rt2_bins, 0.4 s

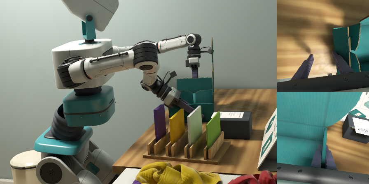R 526 -50 28, 80 -3 -60, -3 -100 0, 9. L 501 332 47, -1 -19 -98, -3 -98 19, 69. Base. Camera 558 -1783 552, -16 96 -23, 99 14 -8

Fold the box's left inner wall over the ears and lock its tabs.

0 128 128 128 128 128 128 245 127 92 152 68 130 128 115 128 128 128
